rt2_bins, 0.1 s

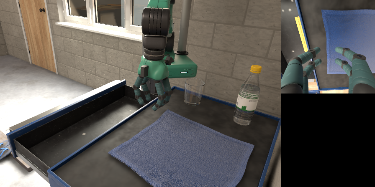R 619 -168 229, 0 0 -100, 75 66 0, 39, tips 18 -28 147, 18 27 147, -18 27 147, -18 -27 147. Camera 1226 -297 572, -88 13 -45, 14 99 2

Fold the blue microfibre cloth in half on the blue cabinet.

0 131 126 118 128 128 128 175 128 128 128 128 128 128 128 128 128 128 128 128
